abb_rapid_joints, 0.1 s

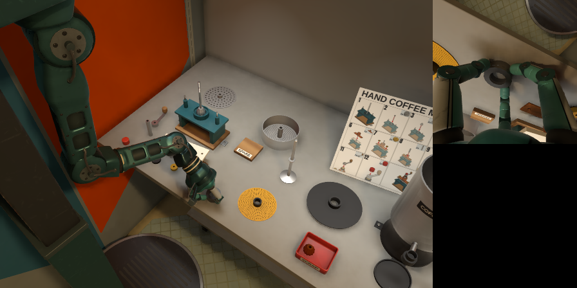R joints 13 -15 91 -49 -64 -79, 303 -138 768, 19 -11 -98, 3 99 -11, 43, tips 0 -36 152, 16 9 151, -31 18 152. Torso joints 790. Base. Camera -157 -611 1774, 48 45 -75, 67 -74 -2
MoveAbsJ [12.9,-15.5,90.7,-49.2,-63.8,-79.2], vmax, fine, tool0;
g_MoveTo 43.2;
Set_thumb [0.0,-35.9,152.4];
Set_index [16.0,9.3,151.5];
Set_middle [-30.5,17.6,152.4];
Set_torso [790.0];
Set_base [0.0,0.0,0.0];

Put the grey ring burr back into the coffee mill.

MoveAbsJ [12.9,-15.6,91.1,-49.2,-63.9,-79.4], vmax, fine, tool0;
g_MoveTo 27.2;
Set_thumb [0.0,-26.1,149.4];
Set_index [6.6,3.6,146.7];
Set_middle [-18.7,10.7,148.5];
Set_base [-0.1,0.0,0.0];
